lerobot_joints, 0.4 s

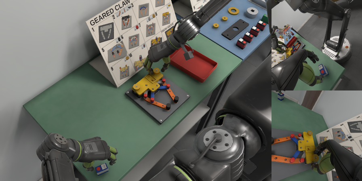R joints 102 33 -128 111 57 -26 48, 447 -58 64, -1 0 -100, 62 79 -1, 32, tips 15 23 124, 23 70 125, 6 70 125, -10 41 66, -21 39 59. L joints 71 83 -92 103 122 -75 -101, 306 362 62, -2 0 -100, 35 94 0, 50, tips 15 -14 124, 24 -79 125, 6 -79 125, -10 -40 66, -21 -39 60. Torso joints 381. Base. Camera 16 492 915, 40 -40 -82, -70 -71 0
{"right_j1.pos": 101.5, "right_j2.pos": 33.2, "right_j3.pos": -128.4, "right_j4.pos": 110.6, "right_j5.pos": 56.6, "right_j6.pos": -25.7, "right_j7.pos": 47.6, "right_grip.pos": 33, "right_thumb_x.pos": 15.0, "right_thumb_y.pos": 23.1, "right_thumb_z.pos": 124.3, "right_index_x.pos": 23.3, "right_index_y.pos": 70.0, "right_index_z.pos": 125.2, "right_middle_x.pos": 6.0, "right_middle_y.pos": 70.2, "right_middle_z.pos": 125.1, "right_ring_x.pos": -9.5, "right_ring_y.pos": 40.6, "right_ring_z.pos": 65.6, "right_little_x.pos": -21.1, "right_little_y.pos": 39.0, "right_little_z.pos": 59.5, "left_j1.pos": 70.8, "left_j2.pos": 83.1, "left_j3.pos": -91.7, "left_j4.pos": 102.5, "left_j5.pos": 121.7, "left_j6.pos": -74.8, "left_j7.pos": -101.4, "left_grip.pos": 52, "left_thumb_x.pos": 14.9, "left_thumb_y.pos": -14.0, "left_thumb_z.pos": 124.1, "left_index_x.pos": 23.5, "left_index_y.pos": -79.4, "left_index_z.pos": 125.3, "left_middle_x.pos": 6.5, "left_middle_y.pos": -79.0, "left_middle_z.pos": 124.8, "left_ring_x.pos": -9.7, "left_ring_y.pos": -40.4, "left_ring_z.pos": 65.7, "left_little_x.pos": -21.2, "left_little_y.pos": -39.3, "left_little_z.pos": 59.7, "t1.pos": 380.7, "forward.pos": 0.0, "left.pos": 0.0, "turn_left.pos": 0.0}

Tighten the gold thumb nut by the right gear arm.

{"right_j1.pos": 104.3, "right_j2.pos": 30.9, "right_j3.pos": -132.9, "right_j4.pos": 103.9, "right_j5.pos": 100.9, "right_j6.pos": -16.3, "right_j7.pos": -7.4, "right_grip.pos": 33, "right_thumb_x.pos": 15.3, "right_thumb_y.pos": 22.5, "right_thumb_z.pos": 124.3, "right_index_x.pos": 23.3, "right_index_y.pos": 70.6, "right_index_z.pos": 125.2, "right_middle_x.pos": 6.0, "right_middle_y.pos": 70.1, "right_middle_z.pos": 125.1, "right_ring_x.pos": -9.5, "right_ring_y.pos": 40.7, "right_ring_z.pos": 65.7, "right_little_x.pos": -20.7, "right_little_y.pos": 38.8, "right_little_z.pos": 59.6, "left_j1.pos": 70.7, "left_j2.pos": 83.1, "left_j3.pos": -91.8, "left_j4.pos": 102.6, "left_j5.pos": 121.6, "left_j6.pos": -74.7, "left_j7.pos": -101.3, "left_grip.pos": 52, "left_thumb_x.pos": 15.0, "left_thumb_y.pos": -13.9, "left_thumb_z.pos": 124.1, "left_index_x.pos": 23.5, "left_index_y.pos": -79.5, "left_index_z.pos": 125.3, "left_middle_x.pos": 6.5, "left_middle_y.pos": -79.0, "left_middle_z.pos": 124.8, "left_ring_x.pos": -9.8, "left_ring_y.pos": -40.5, "left_ring_z.pos": 65.6, "left_little_x.pos": -20.9, "left_little_y.pos": -39.3, "left_little_z.pos": 59.7, "t1.pos": 381.1, "forward.pos": -0.1, "left.pos": -0.2, "turn_left.pos": 0.0}
